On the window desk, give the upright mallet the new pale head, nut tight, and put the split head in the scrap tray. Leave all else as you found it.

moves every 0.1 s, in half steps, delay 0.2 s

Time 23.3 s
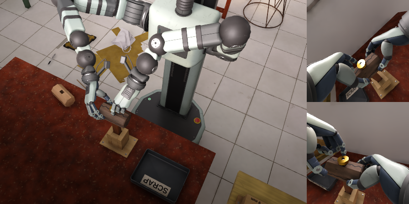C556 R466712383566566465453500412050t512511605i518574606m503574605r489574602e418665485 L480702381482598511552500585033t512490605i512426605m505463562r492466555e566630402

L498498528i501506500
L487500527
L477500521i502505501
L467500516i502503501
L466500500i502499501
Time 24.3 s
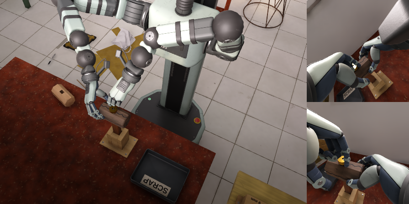C556 R466712383566566465453500412050t514511604i517574606m503574605r489574602e418665485 L475702387482598511552500585026t512490605i515439605m505463562r492466555e560629405

L515500481
hold
Li498502500
Li498504500
Rt501534490r501493500 Li499504500
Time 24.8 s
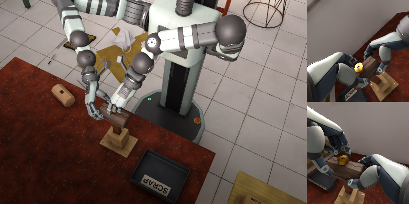C556 R466712383566566465453500411050t514511604i518574606m503574605r490574602e418665485 L477702381482598511552500585032t512490605i514427605m505463562r492466555e562630403

L506500500i500504500e502506491
L516500499i500504500
L525498501i500505500
L529498506
L527498515i500507500
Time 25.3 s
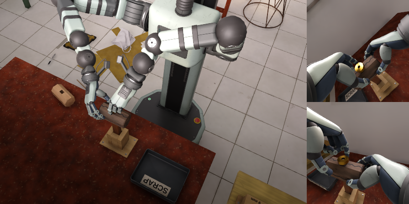C556 R466712383566566465454500411050t513511605i518574606m503574605r490574602e418665485 L477702381482598511552500585032t512490605i513428605m505463562r492466555e563631402

L520498525
L509498531i501508500
L497498532
L486498529i502507500
L475498522
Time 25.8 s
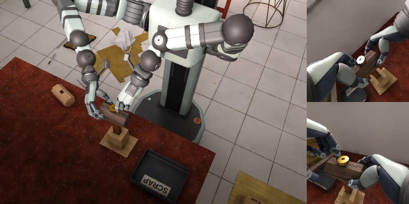C556 R466712383566566465454500411050t512511604i518573606m503574605r490574602e418665485 L483702384482598510552501586031t512490605i511430605m505463562r492466555e567629403

L470500511
L472500498i501497500
L477500486i501494500
L486500475i500492500
L497500468i500489501
